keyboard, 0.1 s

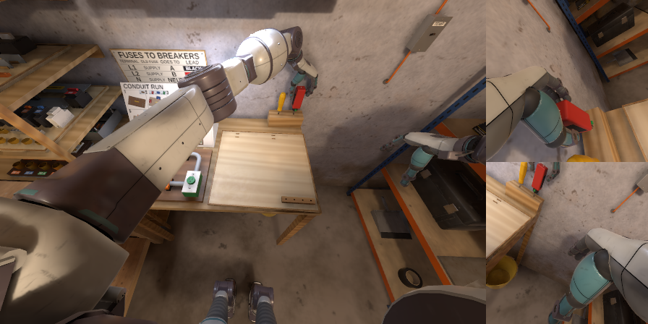R 527 457 321, 0 100 0, 9 0 100, 119, tips 21 -14 152, 30 130 154, 6 130 155. L 286 458 756, -2 100 10, -98 0 -21, 60, tips 21 -18 153, 34 -98 155, 9 -97 155. Base. Head 6 54. Camera 1518, 0 81 58, 100 0 0

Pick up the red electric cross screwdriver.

L> f6 x1
